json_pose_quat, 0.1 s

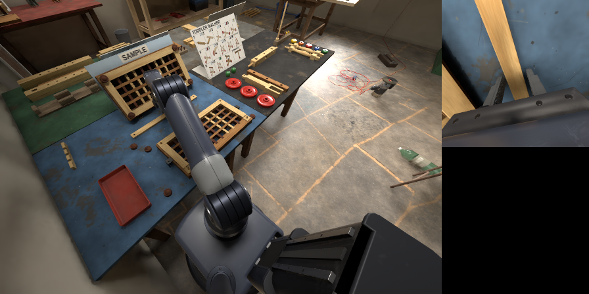R 686 -174 13, 0 0 -100, -100 -3 0, 46. Base. Head -46 56. Camera -9 101 664, 39 -41 -83, -72 -69 0
{"arm": {"position": [0.686, -0.174, 0.013], "rotation": [0.001, 0.717, -0.697, -0.001], "gripper": 0.046}, "base": [0.000, 0.000, 0.000], "head": [-0.809, 0.971]}

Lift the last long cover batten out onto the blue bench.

{"arm": {"position": [0.686, -0.173, 0.020]}}
